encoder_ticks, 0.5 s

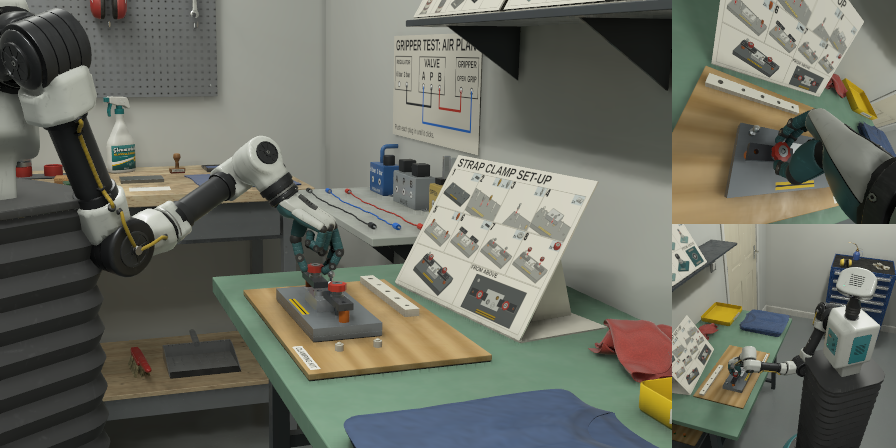R joints 18 -6 93 -36 -90 52, 491 -282 91, 0 1 -100, 53 -85 -1, 23, tips 12 27 124, 25 64 125, 6 66 125, -10 42 56, -22 42 51. Torso joints 437. Base. Camera -741 -1287 481, 77 60 -19, 61 -79 0
2256,1985,3111,1640,1024,2642,23,12,27,124,25,64,125,6,66,125,-10,42,56,-22,42,51,437,0,0,2048

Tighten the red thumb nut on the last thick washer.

2374,1966,2909,1535,832,3052,7,21,47,118,22,53,122,5,55,121,-10,42,56,-22,42,51,437,0,0,2048
